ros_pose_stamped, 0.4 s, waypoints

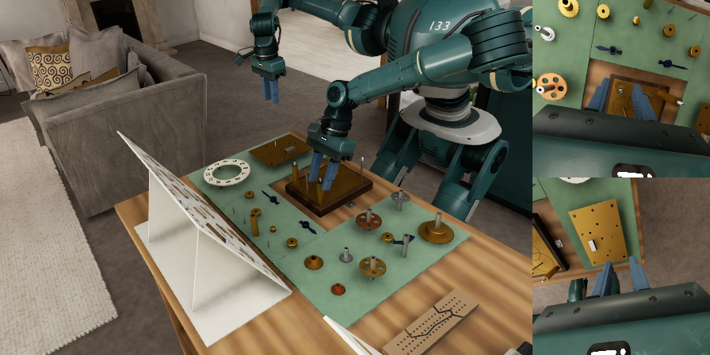R 389 -284 169, -1 0 -100, 0 -100 0, 28. L 488 48 84, 36 0 -93, 1 -100 0, 38. Base. Camera 976 634 621, -42 -72 -56, -82 56 -10
right_pose: {position: {x: 0.3894, y: -0.2845, z: 0.1693}, orientation: {x: -1.000, y: -0.001, z: 0.003, w: 0.002}}
right_gripper: {position: 0.0278}
left_pose: {position: {x: 0.4885, y: 0.0480, z: 0.0842}, orientation: {x: 0.983, y: 0.003, z: 0.185, w: 0.000}}
left_gripper: {position: 0.0382}
base: {forward: 0.0000, left: 0.0000, turn_left: 0.000}

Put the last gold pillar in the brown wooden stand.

left_pose: {position: {x: 0.5252, y: 0.0436, z: 0.1235}, orientation: {x: 0.983, y: 0.020, z: 0.182, w: -0.005}}
base: {forward: -0.0002, left: 0.0002, turn_left: 0.000}
